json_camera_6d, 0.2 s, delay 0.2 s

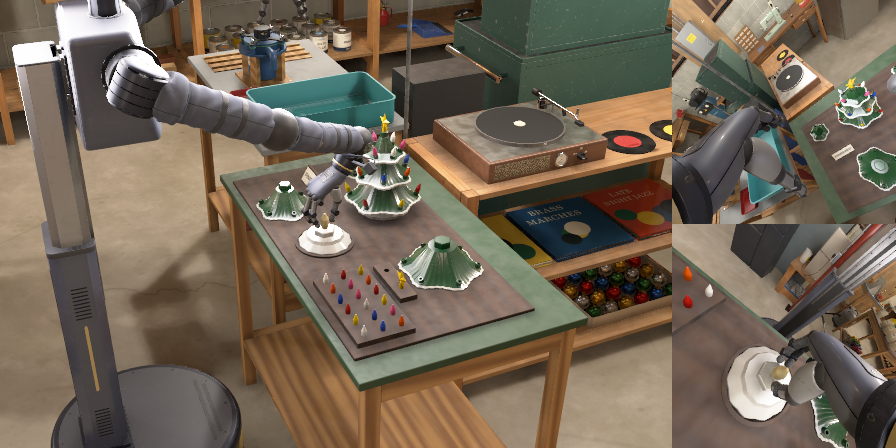R -31 -11 2263, 0 85 52, -90 23 -37, 30, tips 15 25 124, 24 69 125, 6 70 126, -10 40 66, -21 39 59. L -143 -545 2316, 0 86 52, -94 19 -30, 96, tips 15 12 123, 21 -106 124, 4 -106 125, -13 -107 122, -28 -104 102. Base. Camera 2037, -1 -86 -52
{"right": {"position": [-0.031, -0.011, 2.263], "rotation": [0.438, 0.469, -0.767, -0.899, 0.228, -0.373], "gripper": 0.030, "thumb": [0.015, 0.025, 0.124], "index": [0.024, 0.069, 0.125], "middle": [0.006, 0.070, 0.126], "ring": [-0.010, 0.040, 0.066], "little": [-0.021, 0.039, 0.059]}, "left": {"position": [-0.143, -0.545, 2.316], "rotation": [0.354, 0.481, -0.802, -0.935, 0.186, -0.300], "gripper": 0.096, "thumb": [0.015, 0.012, 0.123], "index": [0.021, -0.106, 0.124], "middle": [0.004, -0.106, 0.125], "ring": [-0.013, -0.107, 0.122], "little": [-0.028, -0.104, 0.102]}, "base": [0.000, 0.000, 0.000]}

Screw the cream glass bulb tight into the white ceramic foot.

{"right": {"position": [-0.029, -0.010, 2.262], "rotation": [0.558, 0.424, -0.713, -0.830, 0.287, -0.478], "gripper": 0.030, "thumb": [0.015, 0.025, 0.124], "index": [0.024, 0.069, 0.125], "middle": [0.006, 0.070, 0.125], "ring": [-0.010, 0.040, 0.066], "little": [-0.021, 0.039, 0.059]}, "left": {"position": [-0.142, -0.545, 2.315], "rotation": [0.354, 0.481, -0.802, -0.935, 0.187, -0.300], "gripper": 0.096, "thumb": [0.015, 0.012, 0.123], "index": [0.021, -0.106, 0.124], "middle": [0.004, -0.106, 0.125], "ring": [-0.013, -0.107, 0.122], "little": [-0.028, -0.104, 0.102]}, "base": [0.000, 0.000, 0.000]}
